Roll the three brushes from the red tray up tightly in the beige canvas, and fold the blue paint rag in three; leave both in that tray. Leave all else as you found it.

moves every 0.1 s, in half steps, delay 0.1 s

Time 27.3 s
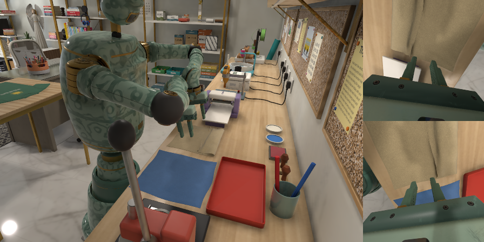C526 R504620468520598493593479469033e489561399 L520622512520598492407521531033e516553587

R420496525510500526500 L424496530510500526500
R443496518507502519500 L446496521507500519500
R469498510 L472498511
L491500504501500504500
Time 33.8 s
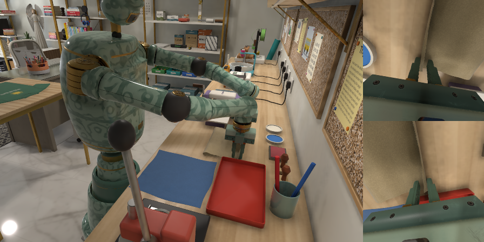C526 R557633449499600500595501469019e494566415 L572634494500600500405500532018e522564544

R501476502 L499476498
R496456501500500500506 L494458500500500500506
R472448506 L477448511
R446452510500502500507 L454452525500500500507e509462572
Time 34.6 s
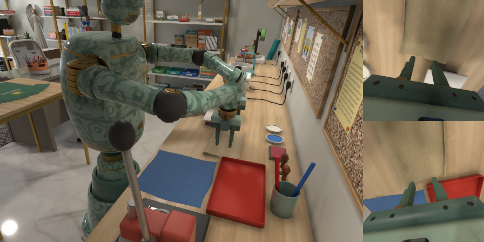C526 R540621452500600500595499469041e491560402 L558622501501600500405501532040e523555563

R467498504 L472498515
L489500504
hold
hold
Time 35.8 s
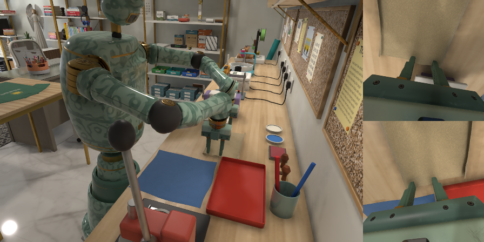C526 R534633452500600501595500468041e487567398 L552634504500600500405500532040e522561568

R498514501 L498514501
R498514501 L500512500500498500500
hold
hold
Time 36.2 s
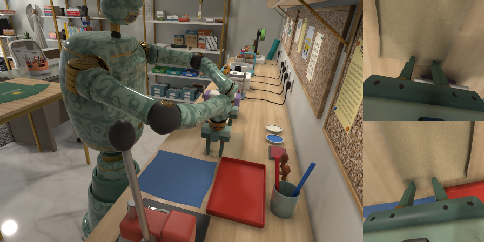C526 R534634453500600501595500468040e487568398 L552635504499600500405499532040e522562567

R496514501498500501494 L498510501499500498494
R494514502498500501490 L494510502499500498490
R493512503499500498490 L494510502499500498490
R492512501499500498490 L493510503500500500490
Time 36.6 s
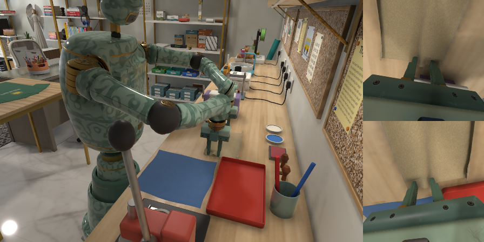C526 R533634453499600501595501468026e487568399 L551635504499600500405500532024e522562568

R490512502500500500490 L493510503500500500490
R490512502500500500490 L491510506500500500490
R490512502498500501492 L491510506501500497493
R490512502498500501495 L490510506502500499495
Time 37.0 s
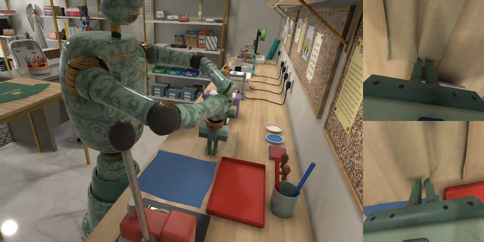C526 R532634454500600501595500468008e487568398 L550635504499600499405500532007e522562569

R488512503 L490510506
hold
L496510506
R493512498
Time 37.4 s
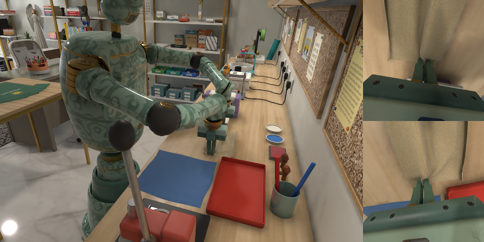C526 R531634454501600501595499469005e487568397 L548635505500600499405500532005e522562570

R493512498499500503490 L498510505502500499490
hold
hold
L498510505
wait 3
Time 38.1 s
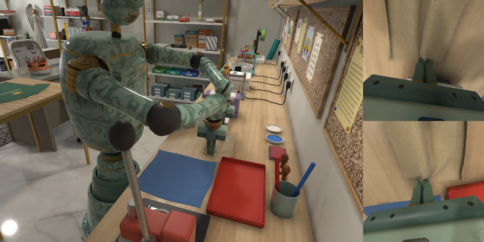C526 R531634454501600501595500469004e486568397 L548635505500600499405501531004e521562571

hold
R496510500 L498508505
R496502500 L498500505
R493488498 L498486505
R493468498 L497468503
R496452500 L497450503
R498442501 L496442501
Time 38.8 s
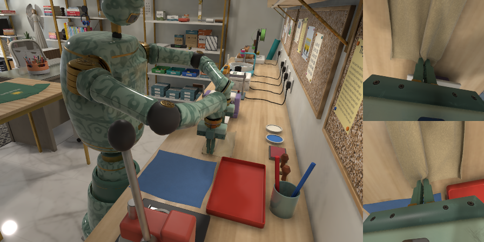C526 R530631454500600500595500469004e487566396 L548632505500600500405500531004e522560571

R495442498 L495442498
R490444485 L488444485
R484448470 L482448471
R474462446 L473460446
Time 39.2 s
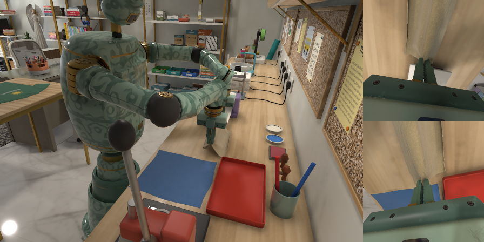C526 R529619453500600500595500469004e486559394 L547620504500600500405500531004e522553572

R466476425 L466474425e509476441
R463484416 L463484416e508480428
R462486414 L462486414
R463488416 L461486417498500501500
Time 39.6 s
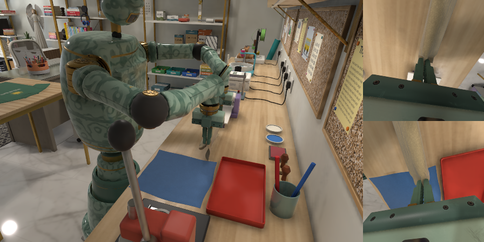C526 R523612439500600501595500469004e477555382 L540613490500600500405500532004e524547560

R463486416 L461484417
R462486414 L461486417
R462486414 L461486417
R460488415 L461486417
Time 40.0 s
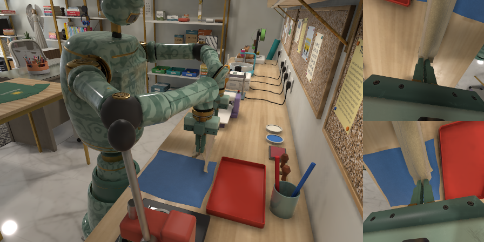C526 R515610421500600501595500469004e463553370 L532611472500600500405500531004e523545544

R462486420 L464486419
R471488436 L470488434
R480492454 L478492455
R491496476 L489496478
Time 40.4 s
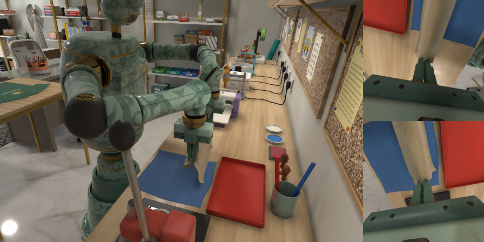C526 R508607404500600501595500469004e448551362 L525608456500600500405500532004e519544528

hold
hold
R499500503
hold
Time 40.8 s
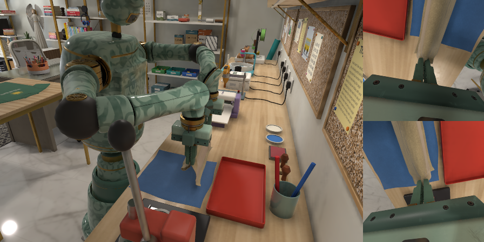C526 R507607401500600501595500469004e446551361 L524607453500600500405500532004e518544525

hold
hold
hold
hold
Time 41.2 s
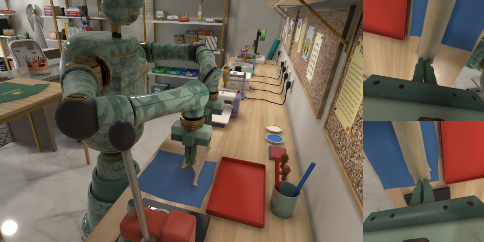C526 R507607401500600500595500469004e446551361 L524607453500600500405500532004e518544525

hold
hold
hold
hold
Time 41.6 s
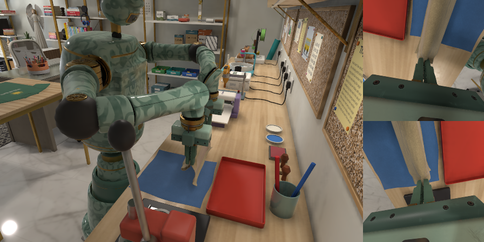C526 R507607401500600501595500469004e446551361 L524607453500600500405500532004e518544525

hold
hold
hold
hold
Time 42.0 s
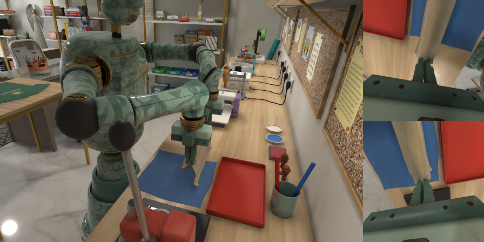C526 R507607401500600501595500469004e446551361 L524607453500600500405500532004e518544525

hold
hold
hold
hold
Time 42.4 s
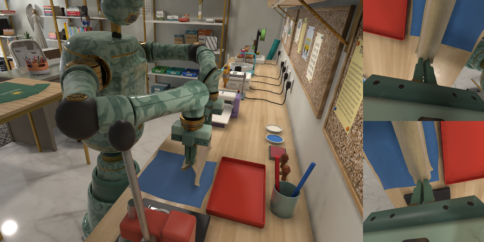C526 R507607401500600501595500469004e446551361 L524607453500600500405500532004e518544525

hold
hold
hold
hold
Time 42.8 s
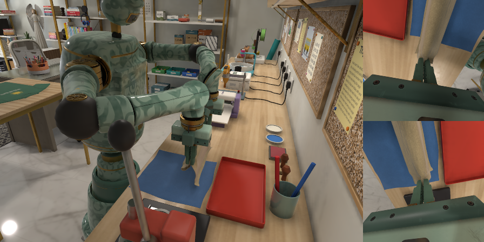C526 R507607401500600501595500469004e446551361 L524607453500600500405500532004e518544525

hold
hold
L499498503
R502498506 L500498506 B500499499
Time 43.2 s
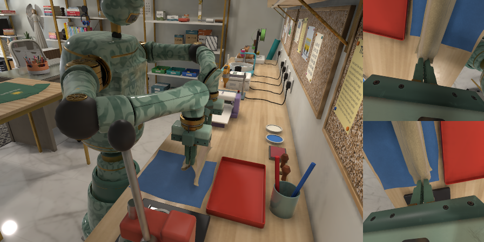C526 R507607401500600501595500469004e446551361 L524607453500600500405500532004e518544525

R506498510 L503498512500498500500 B500498496
R511500517500498500500 L505498519 B500496493
R515500522500496500500e525494509 L508500525500496500500 B501495490
R518498529500494500500 L511500532500494500500 B501493488
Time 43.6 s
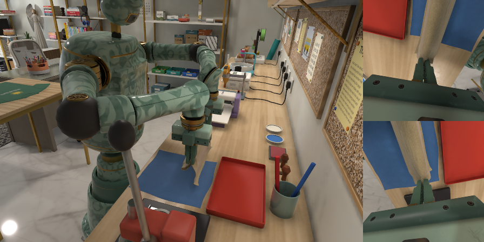C526 R507607401500600500595500468004e447551361 L524607453500600499405500532004e519544526

R522498534500494500500 L511500539502494499500 B500492485
R524500540500494500500 L513498544502494499500 B500491483
R526498544499492498500 L513498549501492502500 B500490481
R530498549499492498500 L515500554501492502500 B500489480
